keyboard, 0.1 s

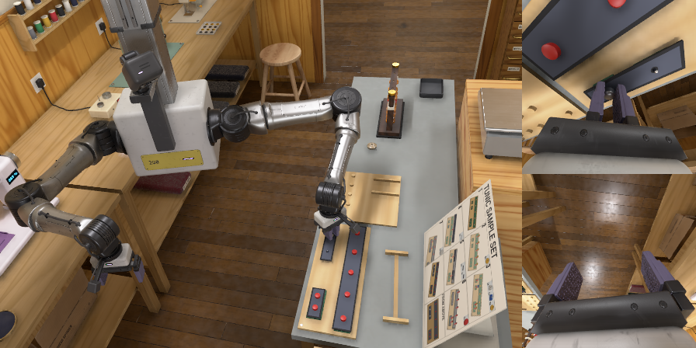R -504 1006 767, 0 100 0, -100 0 -1, 94. L 83 1207 1031, 0 100 0, -85 -1 -53, 17. Base. Camera 1243, -8 66 74, 99 12 0

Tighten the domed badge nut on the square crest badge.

L> e12 x5
